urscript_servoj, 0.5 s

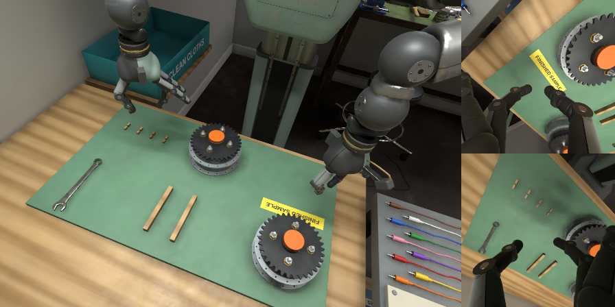R joints 118 54 -122 125 -73 8 26, 434 -272 180, 0 0 -100, -67 74 0, 51, tips 0 -35 145, 23 103 129, 0 34 146, -23 103 129. L joints 110 41 -121 117 -68 6 -57, 465 207 145, 0 0 -100, 76 -65 0, 20, tips 0 20 145, 23 -103 129, 0 -18 147, -23 -103 129. Torso joints 761. Base. Camera 869 65 626, -64 -15 -76, -34 94 10
servoj([2.0567, 0.9342, -2.1335, 2.1740, -1.2820, 0.1400, 0.4488]) # right
rq_move(152) # right
set_thumb([0.000, -0.035, 0.145]) # right
set_index([0.023, 0.103, 0.129]) # right
set_middle([0.000, 0.034, 0.146]) # right
set_ring([-0.023, 0.103, 0.129]) # right
servoj([1.9280, 0.7105, -2.1112, 2.0420, -1.1824, 0.1080, -0.9989]) # left
rq_move(214) # left
set_thumb([0.000, 0.020, 0.145]) # left
set_index([0.023, -0.103, 0.129]) # left
set_middle([0.000, -0.018, 0.147]) # left
set_ring([-0.023, -0.103, 0.129]) # left
set_torso([0.761])
set_base([0.000, 0.000, 0.0000])

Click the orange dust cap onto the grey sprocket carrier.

halt
